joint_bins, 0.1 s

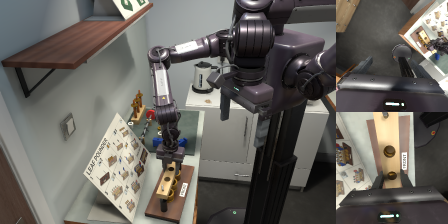R joints 83 21 -113 92 -64 -8 113, 441 -69 130, 1 0 -100, -74 67 0, 42. L joints -11 147 29 101 -83 55 125, 432 300 574, 0 0 -100, 0 -100 0, 110. Torso joints 941. Base. Camera 796 682 930, -36 -77 -52, -89 45 -4

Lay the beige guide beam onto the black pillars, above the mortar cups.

125 127 127 124 131 127 126 80 128 128 128 128 128 128 128 255 128 128 128 128
